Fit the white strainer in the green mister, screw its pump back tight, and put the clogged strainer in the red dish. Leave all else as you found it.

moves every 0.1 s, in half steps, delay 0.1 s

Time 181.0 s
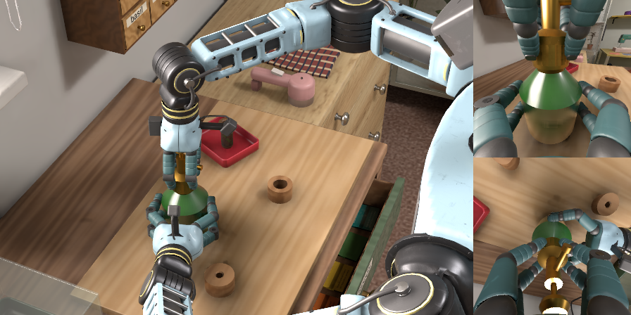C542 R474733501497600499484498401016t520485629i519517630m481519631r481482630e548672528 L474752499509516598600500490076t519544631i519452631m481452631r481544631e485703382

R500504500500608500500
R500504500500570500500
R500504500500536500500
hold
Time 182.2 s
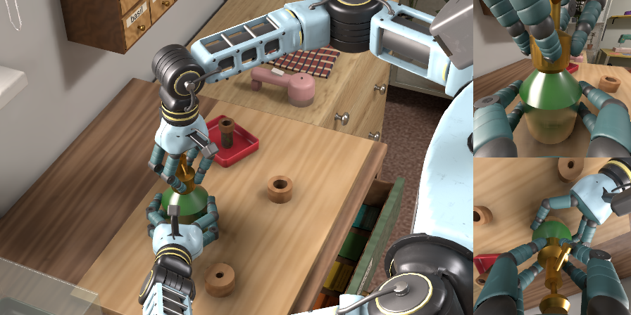C542 R475733501497600501423498437016t520485629i519517630m481519631r481482630e547672528 L474752499509516598600500490076t519544631i519452631m481452631r481544631e485703381

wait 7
Rt499527484i500459471m500456469
Rt499519491i500468482m500465480r500533481
Rt499498500i500494497m500491496r500508496
Rt498480502i500516501m500515500r500485500
Rt498477502i500521501m500520500r500480500
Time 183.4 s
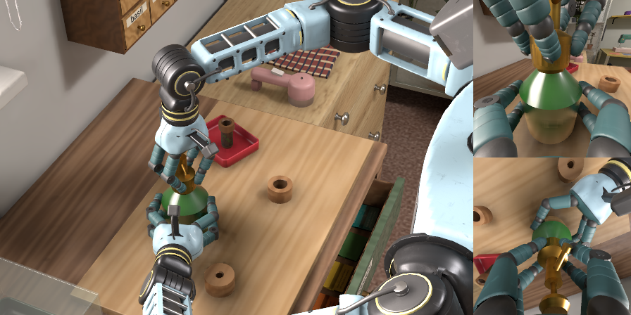C542 R474733501497600501423498437020t521483629i519519630m481520631r481480631e547672528 L474752499509516598600500490076t519544631i519452631m481452631r481544631e485703381

Rt499477501i500523501m500522500r500479500
Rt499490500i500514500m500513500r500487500
Rt499498500i500504500m500504500r500496500
Ri500499500m500499500
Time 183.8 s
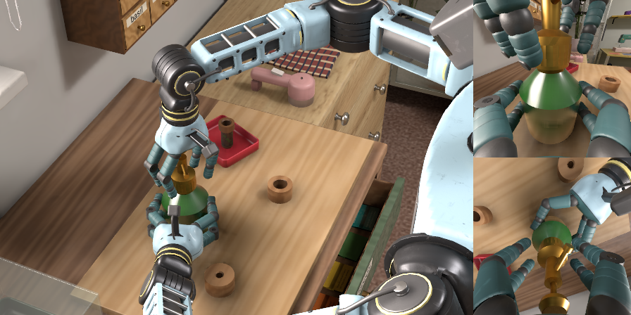C542 R474733501497600501422498437063t519460631i519540631m481539631r481461631e547672528 L474752499509516598600500490076t519544631i519452631m481452631r481544631e485703381

Rt500502500
R503500498500496500500
R502502499500476500500
R500504500500448500500
R500504500500414500500
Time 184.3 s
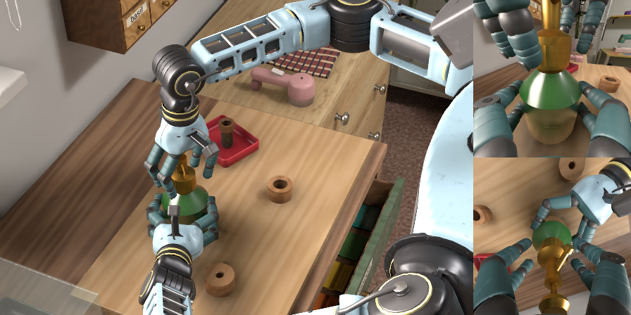C542 R474733501497600501427498432060t519462631i519538631m481538631r481462631e548672528 L474752499509516598600500490076t519544631i519452631m481452631r481544631e485703381

R500502500500388500500
R502500499500372500500
R502498499500364500500
R502498499500362500500
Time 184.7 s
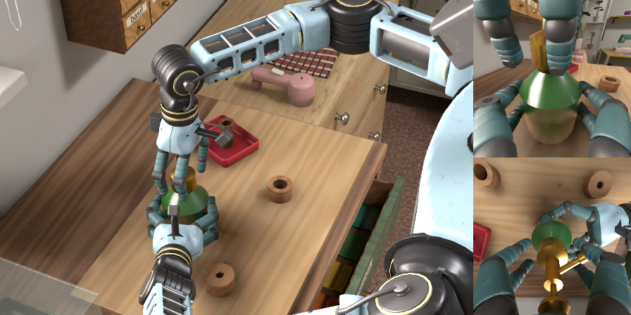C542 R474734501497600499472498404060t519462631i519538631m481538631r481462631e548672528 L474752499509516598600500490076t519544631i519452631m481452631r481544631e485703381

R502498499503362501500
R503498498503362501500
R503498498503362501500
R502498499501362502500
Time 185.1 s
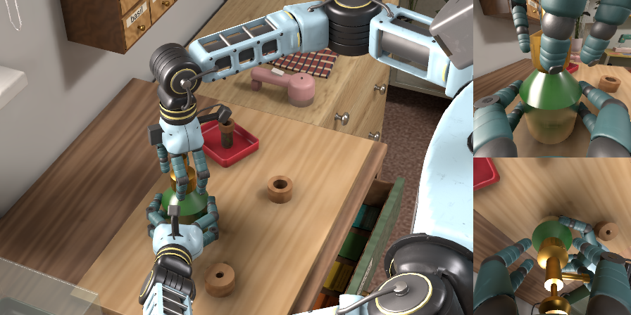C542 R474733501499600498557499418060t519462631i519538631m481538631r481462631e547673527 L474752499509516598600500490076t519544631i519452631m481452631r481544631e485703381

R502498499500362500500r500501500
R502498499501360502500
R503498498501360502500
R503498498501362502500
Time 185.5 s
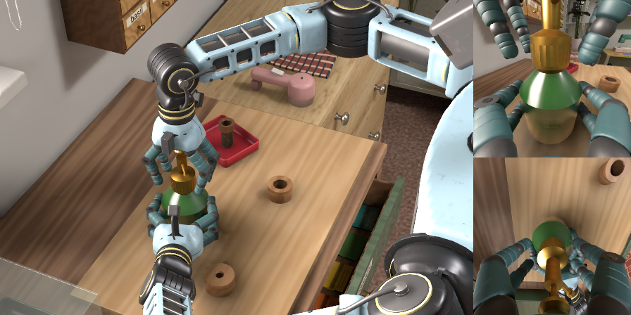C542 R474733501501600498596499474060t519462631i519538631m481538631r481462631e546673527 L474752499509516598600500490076t519544631i519452631m481452631r481544631e485703381

R503500498503362501500
R502500499501362502500
R502500499501362502500
R502498499501362502500
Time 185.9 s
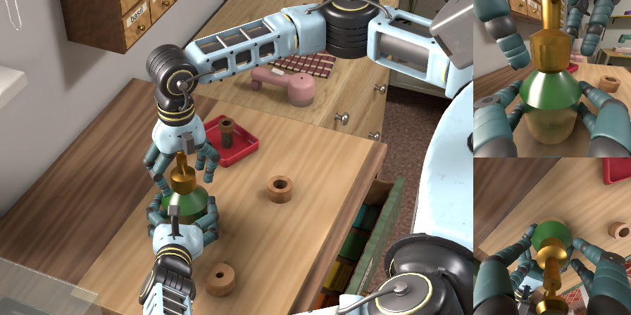C542 R474733501502600499586499551060t519462631i519538631m481538631r481462631e546674526 L474752499509516598600500490076t519544631i519452631m481452631r481544631e485703381

R502498499501362502500
R502498499501360502500
R502498499500360500500
R503498498500362500500
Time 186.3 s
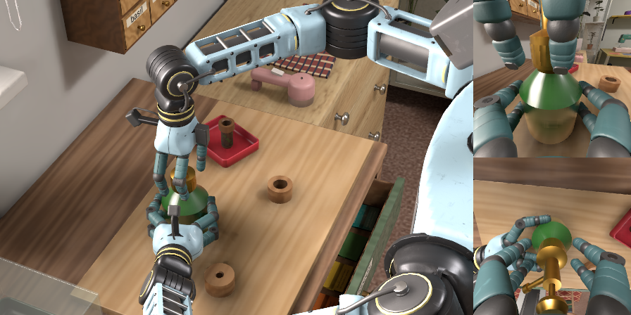C542 R474733501501600501514499599060t519462631i519538631m481538631r481462631e546674526 L474752499509516598600500490076t519544631i519452631m481452631r481544631e485703381

R503498498500362500500
R503498498498362501500
R503498501498362501500
R503498501500362500500
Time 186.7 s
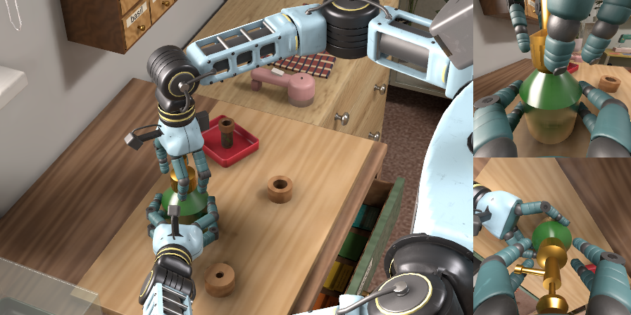C542 R474733501500600501447500585060t519462631i519538631m481538631r481462631e546674526 L474752499509516598600500490076t519544631i519452631m481452631r481544631e485703381

R502498499500362500500e495494496
R502500499500360500500
R502498499500366500500
R502498499500402500500
